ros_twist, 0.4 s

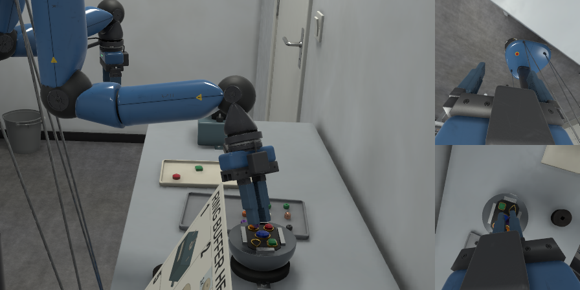R 383 -466 968, 8 -46 -89, -99 -15 0, 13. L 263 288 982, 0 0 -100, 0 -100 0, 94. Base. Camera -38 -1316 1486, 34 86 -37, 94 -35 5

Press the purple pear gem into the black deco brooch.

right_twist: {linear: {x: -0.023, y: -0.054, z: -0.018}, angular: {x: -0.01, y: 0.01, z: -0.23}}
right_gripper: {position: 0.000}
left_twist: {linear: {x: 0.000, y: 0.000, z: 0.000}, angular: {x: 0.00, y: 0.00, z: 0.00}}
left_gripper: {position: 0.094}
cmd_vel: {linear: {x: 0.000, y: 0.000}, angular: {z: 0.000}}
